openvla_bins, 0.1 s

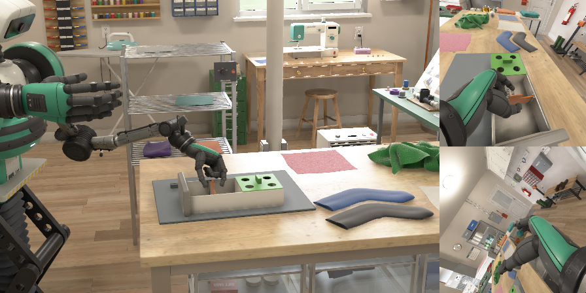R -232 -121 1094, 74 -29 61, 68 27 -69, 96, tips 15 -12 123, 21 106 124, 4 106 125, -13 107 122, -28 104 102. L -19 107 1715, 15 91 -38, -96 5 -27, 21, tips 15 -21 125, 15 -72 126, 6 -43 74, -10 -40 65, -21 -39 59. Base. Camera 713, -2 -95 -31

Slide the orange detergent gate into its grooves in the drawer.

128 128 128 128 128 128 255 128 128 128 128 128 128 128 128 128 128 128 128 128 128 128 127 123 126 128 128 128 55 128 128 128 128 128 128 128 128 128 128 128 128 128 128 128 128 128 128
